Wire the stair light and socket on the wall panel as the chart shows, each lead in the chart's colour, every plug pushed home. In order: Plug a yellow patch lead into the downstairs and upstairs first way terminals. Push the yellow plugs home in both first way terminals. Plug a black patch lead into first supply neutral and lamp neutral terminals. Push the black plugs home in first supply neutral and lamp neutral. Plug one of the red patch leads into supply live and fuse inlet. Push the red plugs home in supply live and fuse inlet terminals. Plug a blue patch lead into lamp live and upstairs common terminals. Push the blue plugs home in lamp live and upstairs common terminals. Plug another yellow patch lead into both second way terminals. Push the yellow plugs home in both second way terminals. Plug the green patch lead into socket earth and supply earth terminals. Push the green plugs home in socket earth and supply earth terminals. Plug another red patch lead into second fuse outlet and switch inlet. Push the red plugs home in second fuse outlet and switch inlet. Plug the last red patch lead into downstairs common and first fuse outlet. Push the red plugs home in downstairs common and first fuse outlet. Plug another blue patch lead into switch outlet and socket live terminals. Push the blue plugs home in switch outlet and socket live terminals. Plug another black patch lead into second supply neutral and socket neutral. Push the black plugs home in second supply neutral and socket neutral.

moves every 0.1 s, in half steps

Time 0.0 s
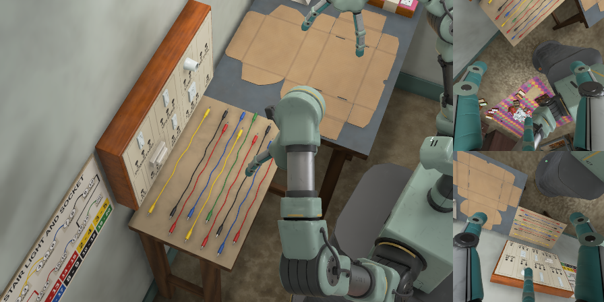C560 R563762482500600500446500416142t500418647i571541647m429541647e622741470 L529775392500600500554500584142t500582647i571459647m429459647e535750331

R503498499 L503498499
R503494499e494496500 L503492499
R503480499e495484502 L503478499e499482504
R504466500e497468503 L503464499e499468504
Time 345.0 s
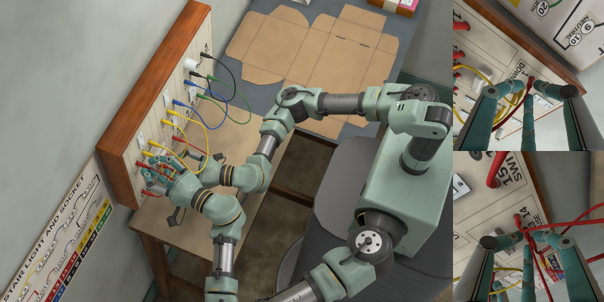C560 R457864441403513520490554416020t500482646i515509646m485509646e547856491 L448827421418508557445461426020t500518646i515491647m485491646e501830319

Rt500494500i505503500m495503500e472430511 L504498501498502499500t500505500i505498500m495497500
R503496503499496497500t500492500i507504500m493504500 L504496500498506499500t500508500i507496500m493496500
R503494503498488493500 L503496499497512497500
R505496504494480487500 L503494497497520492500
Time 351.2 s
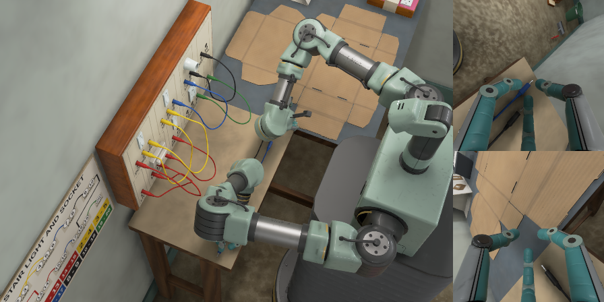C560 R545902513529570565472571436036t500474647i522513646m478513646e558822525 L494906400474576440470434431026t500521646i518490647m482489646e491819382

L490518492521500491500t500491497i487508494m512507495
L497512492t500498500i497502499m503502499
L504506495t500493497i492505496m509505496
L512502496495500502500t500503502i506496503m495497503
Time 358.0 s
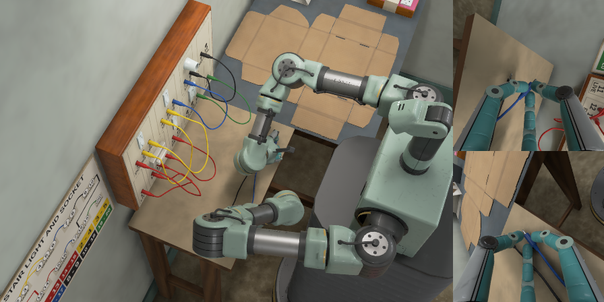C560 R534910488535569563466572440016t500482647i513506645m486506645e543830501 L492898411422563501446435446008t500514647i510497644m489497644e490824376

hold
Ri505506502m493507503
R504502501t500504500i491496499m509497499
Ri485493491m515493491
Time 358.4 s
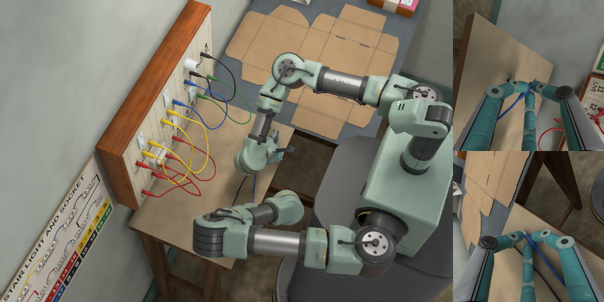C560 R534910488535569563466572440016t500483647i514506646m486506646e543830501 L492898411422563501447435446008t500514647i510497644m489497644e490824376

hold
Ri489497493m511497493
Rt500501500i491501496m509501496
Rt500502500m509502497
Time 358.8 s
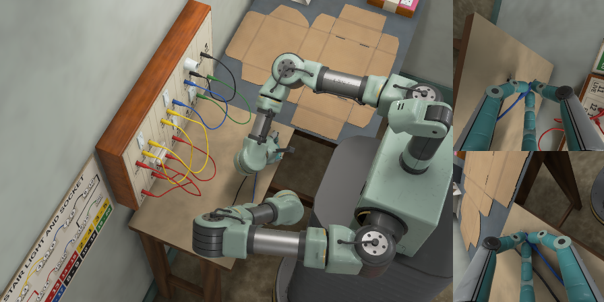C560 R534910488536569563466572440008t500486647i510502643m489502643e543830502 L492898411422563501446435446008t500514647i510497644m489497644e490824376

hold
hold
hold
hold
R502488501
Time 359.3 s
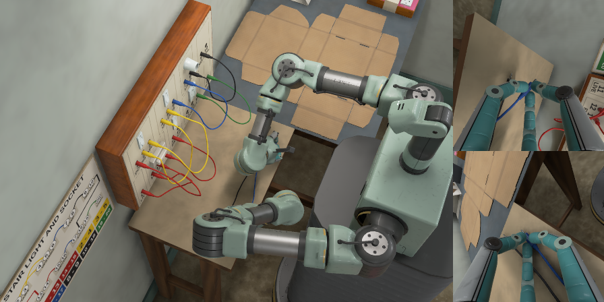C560 R534910488535569563466572440007t500487647i510504643m489504644e543830502 L492898411422563501446435446008t500514647i510497644m489497644e490824376

R502476501
R502458501
R504446500
R502444501
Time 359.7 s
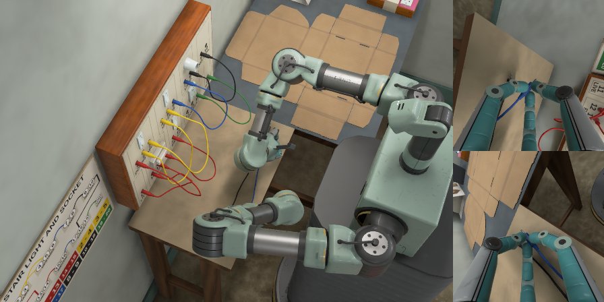C560 R534904488535570563466572440007t500487647i510504643m489504644e542824502 L492898411422563501446435446008t500514647i510497644m489497644e490824376

R503452499
R503468499
Re501496503
hold
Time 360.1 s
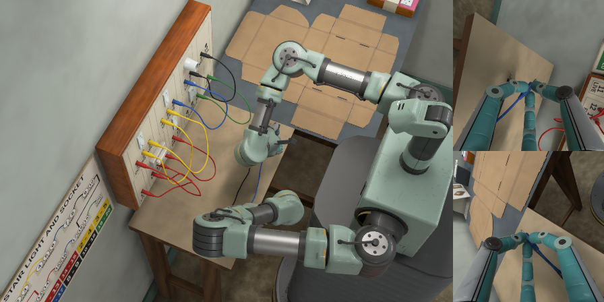C560 R534898488535570563466572440007t500487647i510504643m490504644e542818502 L492898411422563501447435446008t500514647i510497644m489497644e490824376

hold
R502496501
hold
hold
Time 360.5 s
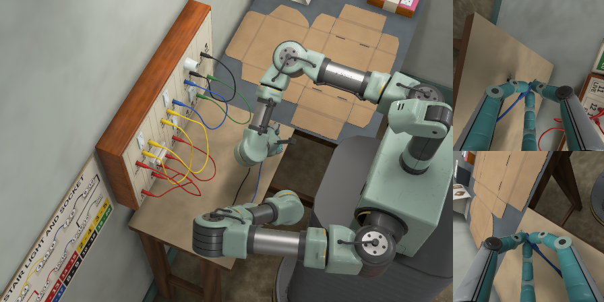C560 R534898488535569563466572440007t500487647i510504643m490504644e542819503 L492898411422563501446435446008t500514647i510497644m489497644e490824376

R501492498499496504500 L504494501499502497500
R500484496497492507500 L506488507498504493500
R499474491494484515500 L508480512499506487500
R496466488492478520500 L511474517500508483500
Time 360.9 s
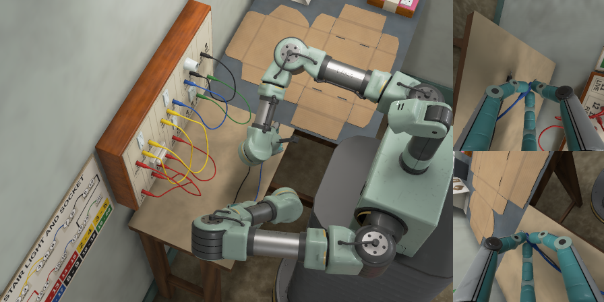C560 R534895487527573563466568436007t500487647i510504643m490504644e543817504 L492896412426567502442438448008t500514647i510497644m489497644e489822374

R492460486492472525500 L509468521499508480500
R487456489492470527500 L509464525500510478500
R481458488492470527500 L505460530502512477500
R475460492491470529500e522492537 L504460534504514478500
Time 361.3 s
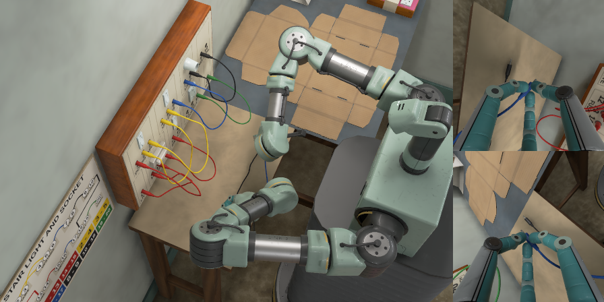C560 R530888485503579562468559426007t500487647i510504643m490504644e545811508 L493890417436577507430447452008t500514647i510497644m489497644e489816367

R472464495491468529500 L500456539508514484500
R469468496491468529500 L498454542513514490500
R468470498490468526500 L497454546517516496500
R466472499490468526500 L492454546519516501500
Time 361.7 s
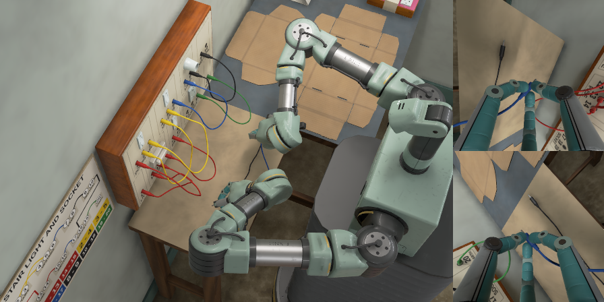C560 R523883484477581554475549417007t500487647i510504643m490504644e550811515 L493883425442579519423455455008t500514647i510497644m489497644e489812361

R463472501491468529500 L491456546520516504500
R463474501491470529500 L489458543520514508500
R463474501491470529500e550566554 L490462541520514510500
R463474502491470529500e556574554 L491464539521514512500
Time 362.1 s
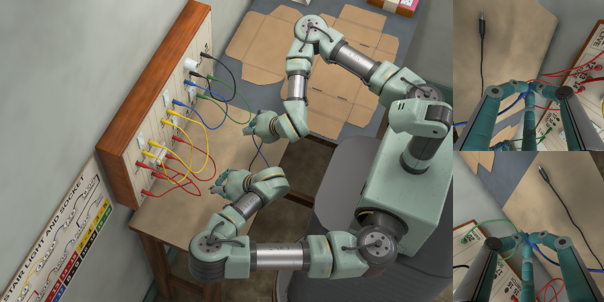C560 R515878484454578542484540410007t500487647i510504643m490504644e557818524 L490876433441573534421457457008t500514647i510497644m489497644e489812358

R464476503491468529500 L491466539521514512500
R463474502491468529500 L489464539521514512500
R463476502491468529500 L489464539519516512500
R463476502490468531500 L489466539519516512500
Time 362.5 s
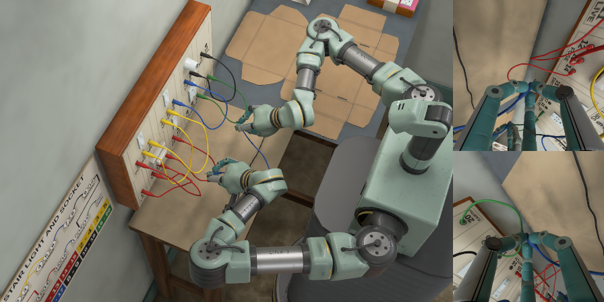C560 R507874484434570527496532405007t500487647i510504644m490504644e568830533 L488869441440564548420456459008t500514647i510497644m489497644e489814355

R462476504490468531500 L488466541519516512500
R460476504490468531500 L486466542519516512500
R458476503490468531500 L485464544518518509500
R459478501491468529500 L484464545517518507500
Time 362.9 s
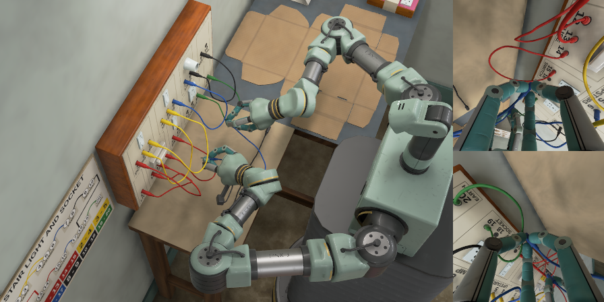C560 R499870484419557508509527404007t500488647i510504644m490504644e580837539 L485863450442554561419455462008t500514647i510497644m489497644e489816353

R459476501491468529500 L480462550517520505500
R458478503491468529500 L479464554516520502500
R457478505488468530500 L474470556517522500500
R455480504488466530500 L473476558515522500500
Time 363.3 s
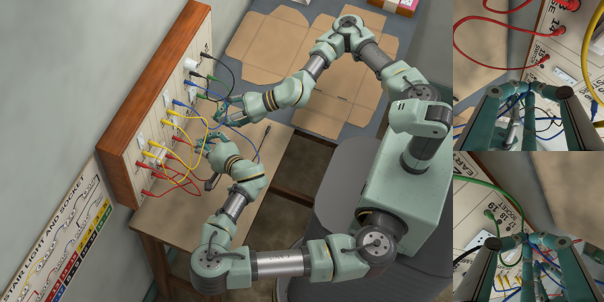C560 R490865485410542489523524406007t500488647i510504644m490504644e589839543 L480857460450546573415458468008t500514647i510497644m489497644e489816352

R453482505489468528500 L469488557515520500500
R450484506490470526500 L466500553513518501500
R451488509492476520500 L466512543511512500500
R457492511494482515500 L468514533506508500500
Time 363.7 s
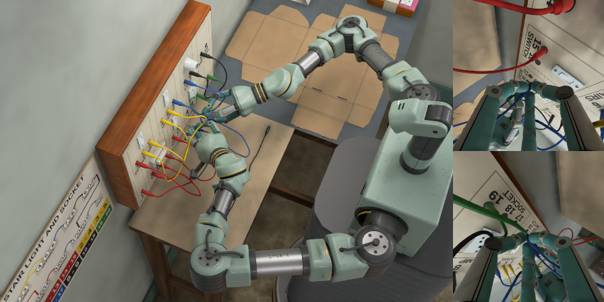C560 R481863486408527471536524410007t500488647i510504644m490504644e592841544 L474858470457541581412460474008t500514647i510497644m489497644e489819354

R467498508496490509500 L474512522504504500500
R476500508 L480506513
hold
R494498500 L497498501
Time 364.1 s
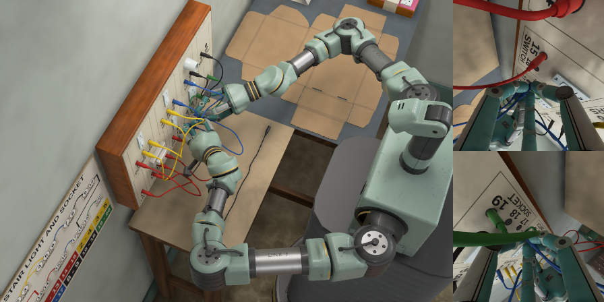C560 R477863487409524468538524411007t500488646i510504644m490504644e591841543 L471860472458540582412460474008t500514647i510497644m489497644e489821356

R498498499
hold
L501498498
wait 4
R501496496 L501496498
hold
hold
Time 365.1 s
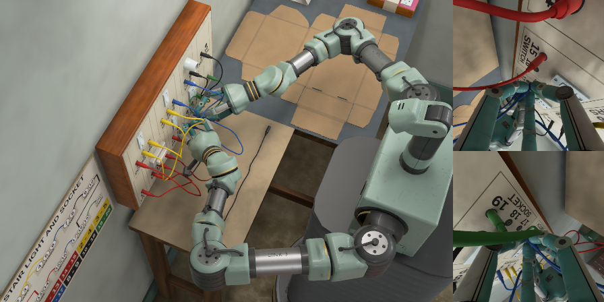C560 R477863487408524468538524411007t500488646i510504644m490504644e590841543 L470860473458540582412460474008t500514647i510497644m489497644e489821356

L501498496
hold
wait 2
R509498495
R518496492
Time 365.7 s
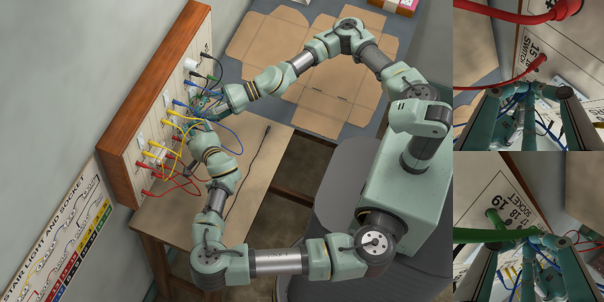C560 R477863487408524468538524411007t500488647i510504644m490504644e590841543 L470860472458540582412460474008t500514647i510497644m489497644e489821356

R536494486
R548492482
R558492478 L503496499
R561492477
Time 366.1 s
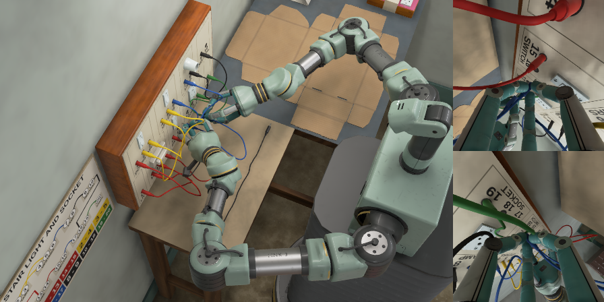C560 R484862484408524468538524410007t500488647i510504644m490504644e595843545 L470860472458540582412460474008t500514647i510497644m489497644e489821356

R563490475502498501500
R563488477505498498500
R563482477512500496500
R560478478518500492500
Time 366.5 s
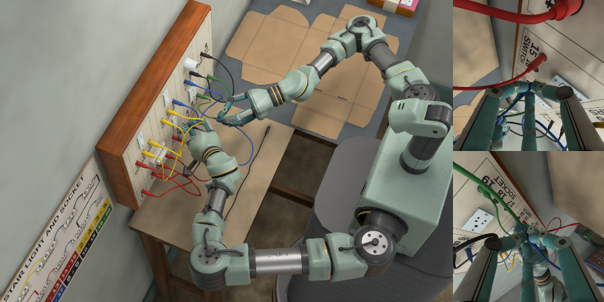C560 R496861480409526468538526411007t500488647i510504644m490504644e601842547 L470860472458540582412460474008t500514647i510497644m489497644e489821356

R559472480528500489500
R556470483534498485500
R551472486532498485500
R541476488527498487500
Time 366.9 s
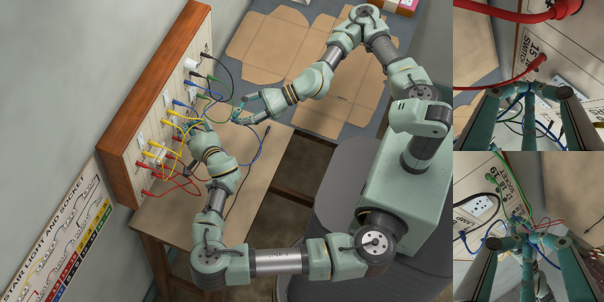C560 R506856478411538474541539418007t500488647i510504643m490504644e601832549 L470860472458540582412460474008t500514647i510497644m489497644e489821356

R526484493516500491500
R513490494510500497500
hold
hold
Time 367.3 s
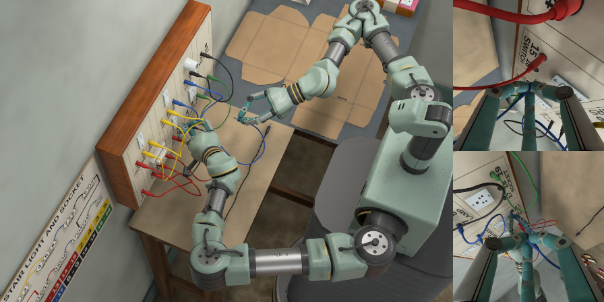C560 R509855477413543477543544421007t500488647i510504643m490504644e599828549 L470860472458540582412460474008t500514647i510497644m489497644e489821356

hold
hold
hold
hold
L501502496500502500500
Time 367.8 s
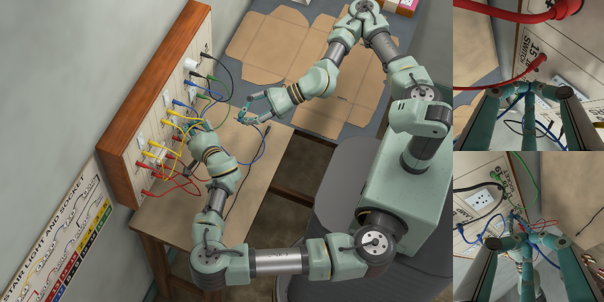C560 R509855477413543477543544421007t500488647i510504643m490504644e599828549 L470860472458540582412460474008t500514647i510497644m489497644e489821356

L500508496
L497514490
L496514488501502498500
L493508484
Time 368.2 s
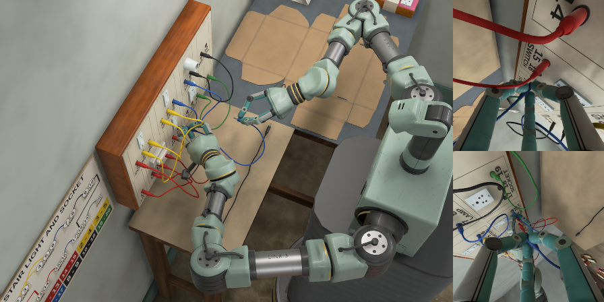C560 R509855477413543477543544421007t500488647i510504643m490504644e599828549 L470862471460540582411461475008t500514647i510497644m489497644e489823354

L491502486
L491498490
L491498496
R503496499 L492498499
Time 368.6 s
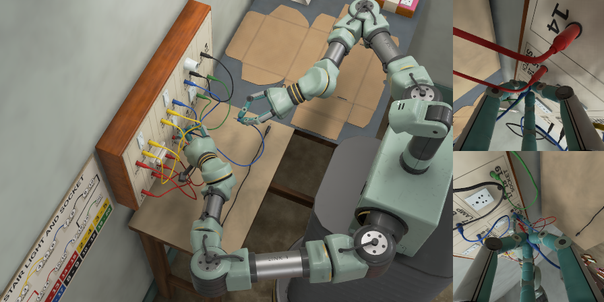C560 R509855477413543477543544421007t500488647i510504643m490504644e599828549 L468863470460540582411461476008t500514647i510497644m489497644e489823353

L491498501
hold
hold
hold
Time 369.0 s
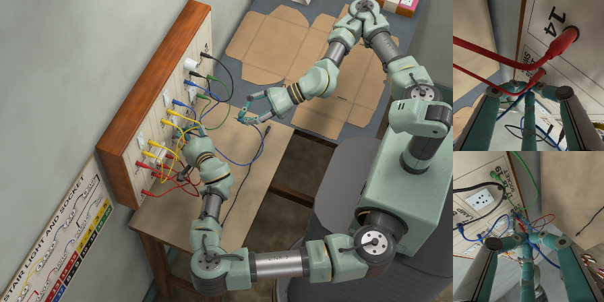C560 R509855477413543477543544421007t500488647i510504643m490504644e599828549 L467863470460540582411461476008t500514647i510497644m489497644e489822353

L500496500
L497496501
L493496502
L492498503
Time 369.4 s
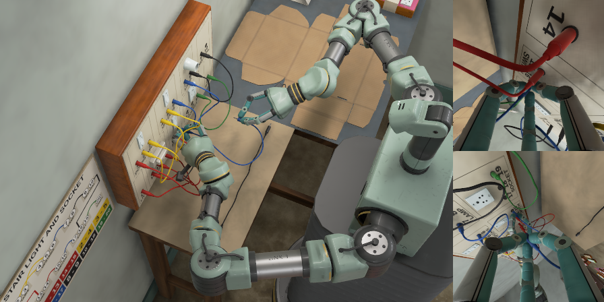C560 R509854477413543477543544421007t500488647i510504643m490504644e599828549 L466863470460540583411461476008t500514647i510496644m489496644e489822353

L492498503
hold
L496498500
hold
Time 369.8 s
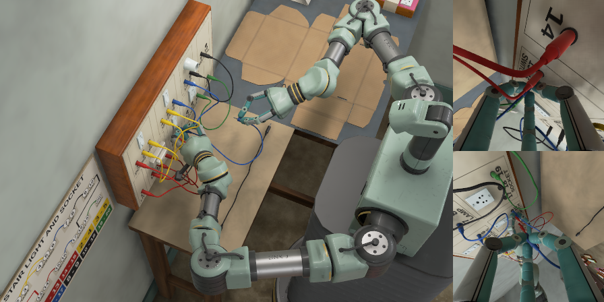C560 R509855477413543477543544421007t500488647i510504643m490504644e599828549 L465863471460540583411461476008t500514647i510496644m490496644e489822354

L498496499
hold
hold
Lt500504500i505495503m496495502
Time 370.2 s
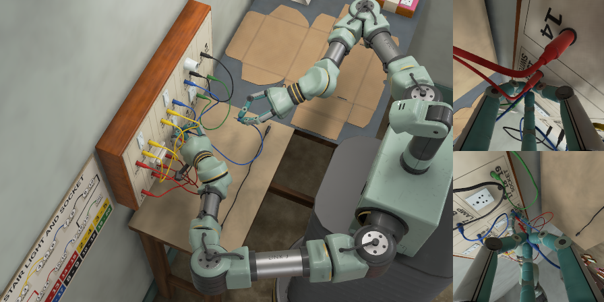C560 R509854477413543477543544421007t500488647i510504643m490504644e599828549 L465863471460540582411461476008t500514647i510496644m489496644e489822354

Lt500506500i509493503m492492503
Li510492503m491492503
Lt500505501i508494502
Lt500505501m498500500
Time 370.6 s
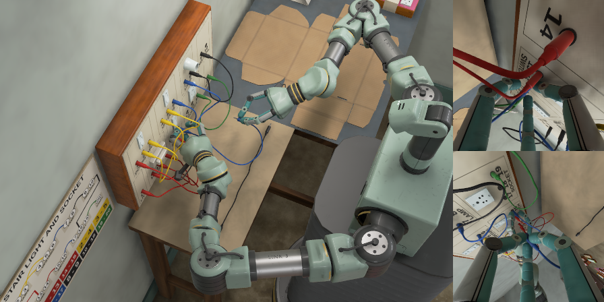C560 R509855477413543477543544421007t500488647i510504643m490504644e599828549 L465863471460540582411461476026t500516646i520487647m481488647e489822354

Lt500506502i499501500m501502500
Lt500506501i497503499
Lt500506502
Lt500507502
hold
Lt500507503
L498496499499498502500t500507503
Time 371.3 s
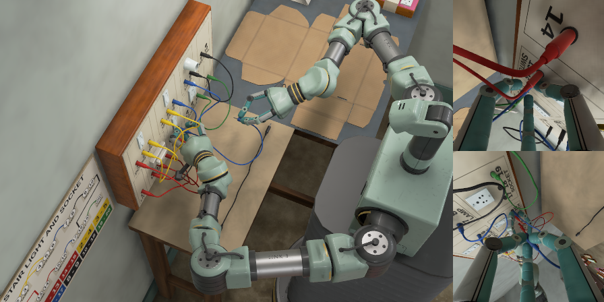C560 R509854477413543477543544421007t500488647i510504643m490504644e599828549 L465863471460540582411461476023t500518645i518490647m483490647e489822354

L498498499500496504500t500508503
L502498501501488509500
L504500500503480514500
L508500501505472521500t500508503
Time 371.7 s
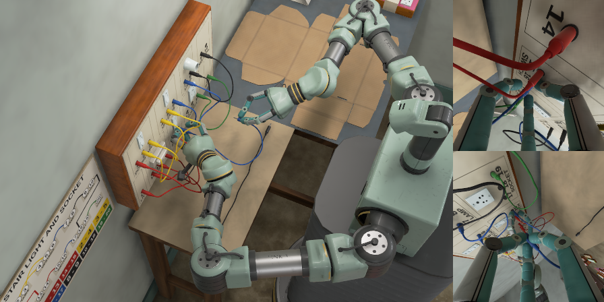C560 R509854477413543477543544421007t500488647i510504643m490504644e599828549 L466863471454538580414457470024t500520646i518490647m483490647e489825355

L509502499506468524500
L510502502507466526500
L510500502507464526500
L512500503506466524500
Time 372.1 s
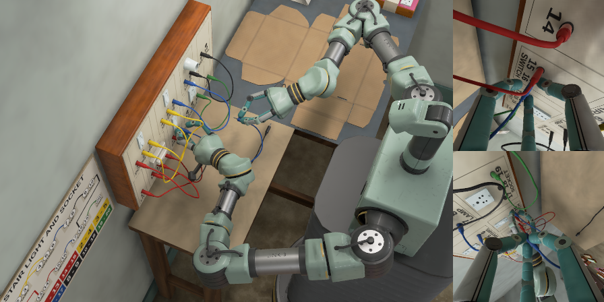C560 R509855477413543477543544421007t500488647i510504643m490504644e599828549 L466863471433527569430447453027t500525648i518490647m483490647e491837362

L513500501505470521500t500501500
L511500500504480517500t500495498
L507498498503488510500t500494498
hold
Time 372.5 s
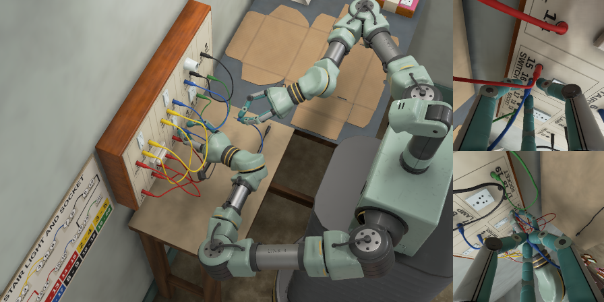C560 R509855477413543477543544421007t500488647i510504643m490504644e599828549 L468864471422518559443441443026t500522647i518490647m483490647e494846369

hold
R501498496
hold
hold
